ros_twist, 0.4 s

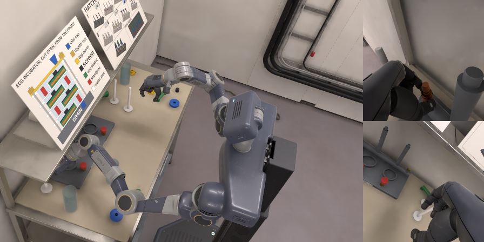R 464 -266 1116, 5 0 -100, 100 -5 5, 25, tips 15 19 125, 15 75 125, 6 43 74, -10 40 66, -21 39 59. L 761 130 928, 49 -12 -86, -38 -92 -9, 7, tips 21 -33 124, 15 -64 126, 7 -45 62, -10 -43 56, -22 -42 51. Base. Camera 184 898 2344, 6 -66 -75, -94 -28 17

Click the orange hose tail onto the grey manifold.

right_twist: {linear: {x: 0.000, y: 0.000, z: 0.000}, angular: {x: 0.00, y: 0.00, z: 0.00}}
right_gripper: {position: 0.025}
right_thumb: {thumb_x: 0.000, thumb_y: 0.000, thumb_z: 0.000}
right_index: {index_x: 0.000, index_y: 0.000, index_z: 0.000}
right_middle: {middle_x: 0.000, middle_y: 0.000, middle_z: 0.000}
right_ring: {ring_x: 0.000, ring_y: 0.000, ring_z: 0.000}
right_little: {little_x: 0.000, little_y: 0.000, little_z: 0.000}
left_twist: {linear: {x: 0.002, y: 0.002, z: 0.030}, angular: {x: 0.00, y: 0.00, z: 0.00}}
left_gripper: {position: 0.019}
left_thumb: {thumb_x: -0.009, thumb_y: 0.026, thumb_z: 0.001}
left_index: {index_x: 0.000, index_y: -0.019, index_z: 0.001}
left_middle: {middle_x: 0.000, middle_y: 0.003, middle_z: 0.014}
left_ring: {ring_x: 0.000, ring_y: 0.004, ring_z: 0.010}
left_little: {little_x: 0.000, little_y: 0.004, little_z: 0.008}
cmd_vel: {linear: {x: 0.000, y: 0.000}, angular: {z: 0.000}}
